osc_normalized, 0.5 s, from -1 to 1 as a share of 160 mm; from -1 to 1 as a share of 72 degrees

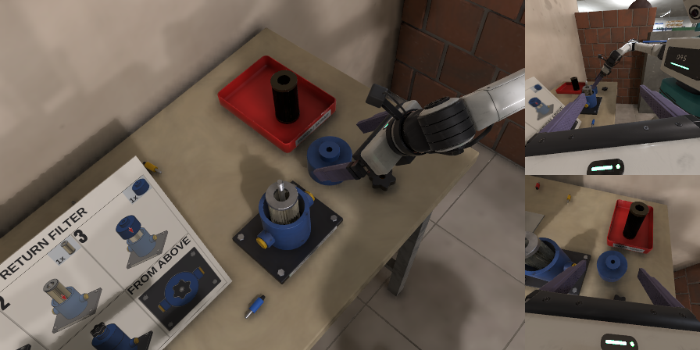R 552 -292 940, 63 -6 -77, -10 -99 0, 124. L 445 182 1128, -7 -98 -20, -99 5 11, 128. Camera 305 171 1695, 38 -38 -84, -81 -57 -12

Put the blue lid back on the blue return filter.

[0.166, -0.020, -0.275, 0.000, 0.000, 0.000, -0.68, 0.000, 0.000, 0.000, 0.000, 0.000, 0.000, -1.00]
